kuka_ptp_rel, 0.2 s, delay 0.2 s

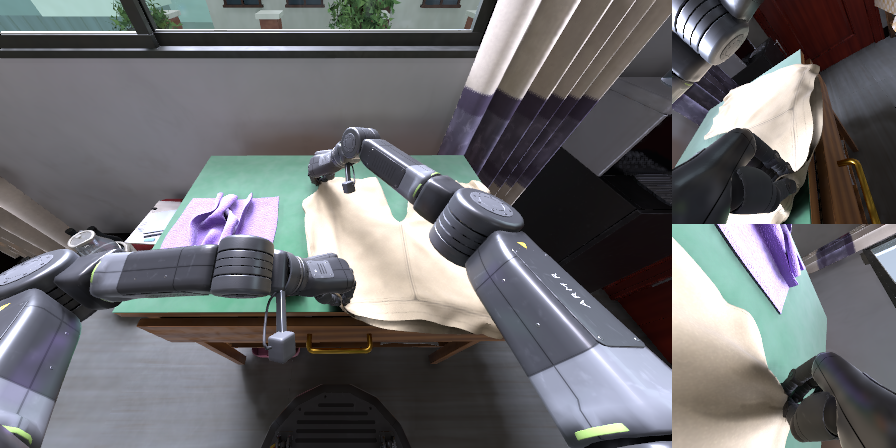R joints 90 0 -76 34 91 -48 -66, 735 37 173, 43 -6 -90, 12 99 0, 0, tips 11 57 116, 22 56 124, 3 61 125, -12 54 122, -27 55 110. L joints 76 39 -76 136 57 -63 26, 345 -3 192, 4 -9 -100, -36 93 -10, 0, tips 18 -47 123, 22 -58 128, 4 -50 127, -13 -47 122, -27 -49 109. Torso joints 170. Base. Head 0 39. Camera 170 1 631, 65 0 -76, 0 -100 0

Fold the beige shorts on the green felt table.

R: PTP_REL {A1 1.79, A2 1.51, A3 0.10, A4 3.38, A5 -1.50, A6 -0.64, A7 2.65}
R: SET_thumb({thumb_x -2.1, thumb_y -8.2, thumb_z 7.2})
R: SET_index({index_x 0.2, index_y 4.8, index_z 3.6})
R: SET_middle({middle_x -0.1, middle_y 3.3, middle_z 1.9})
L: PTP_REL {A1 1.23, A2 -0.80, A3 0.77, A4 0.56, A5 0.80, A6 -1.13, A7 0.71}
